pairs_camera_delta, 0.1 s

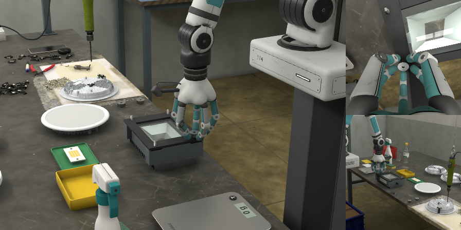R 56 43 1496, 0 92 39, 70 -28 66, 34, tips 0 -25 147, 24 -8 147, 15 20 147, -15 20 146, -24 -8 147. Camera 716, 0 -92 -39

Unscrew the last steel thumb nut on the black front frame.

position x=+1 y=+0 z=+0 rotation rx=+0.1 ry=-0.2 rz=-0.1 grip=-2 thumb thumb_x=+0 thumb_y=+2 thumb_z=+0 index index_x=-1 index_y=+0 index_z=+0 middle middle_x=-1 middle_y=-2 middle_z=+0 ring ring_x=+1 ring_y=-1 ring_z=+0 little little_x=+2 little_y=+0 little_z=+0
